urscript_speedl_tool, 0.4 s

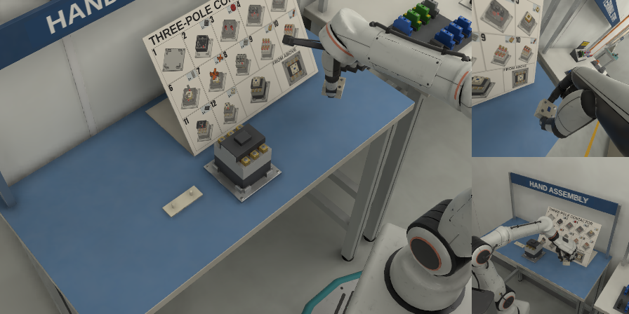R 225 995 1002, 0 100 2, 31 -2 95, 21, tips 21 38 176, 22 96 178, 10 64 89, -14 60 80, -31 59 72. Base. Camera 1115, 0 79 62, 100 0 0

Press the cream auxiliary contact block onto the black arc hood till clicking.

speedl(in_tool([0.137, -0.215, -0.059, -0.01, 0.01, 0.50]), a=5)
rq_move(243)
set_thumb([0.000, 0.000, 0.000])
set_index([0.000, 0.000, 0.000])
set_middle([0.000, 0.000, 0.000])
set_ring([0.000, 0.000, 0.000])
set_little([0.000, 0.000, 0.000])
set_base([0.000, 0.000, 0.000])
